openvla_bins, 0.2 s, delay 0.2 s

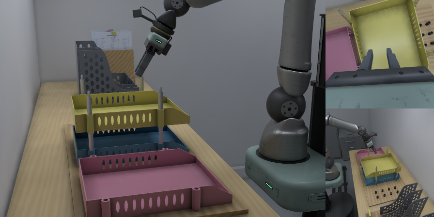R -69 -111 1244, -49 85 18, -9 -26 96, 34. Camera 468, -1 -97 -25

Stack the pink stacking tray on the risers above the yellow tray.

135 150 98 129 124 127 78
